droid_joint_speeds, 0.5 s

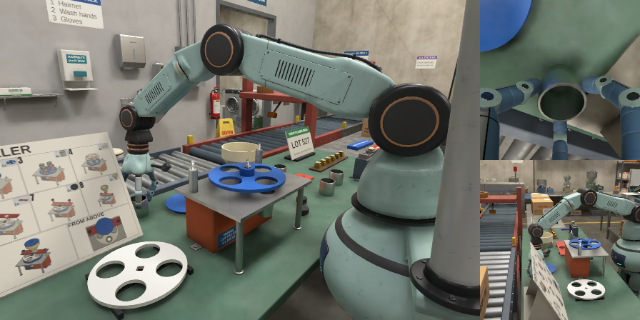R joints 1 62 59 6 53 -81, 654 9 50, 2 8 -100, 24 97 8, 53, tips 0 -33 147, 31 18 147, -30 17 147. Torso joints 311. Base. Camera 36 567 426, 42 -86 -30, -89 -45 2

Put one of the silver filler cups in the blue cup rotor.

[0.02, -0.06, 0.04, 0.00, 0.02, -0.02, 0.75, 0.000, 0.018, -0.007, -0.025, -0.014, -0.009, 0.024, -0.015, -0.009, 0.000, 0.000, 0.000, 0.000]
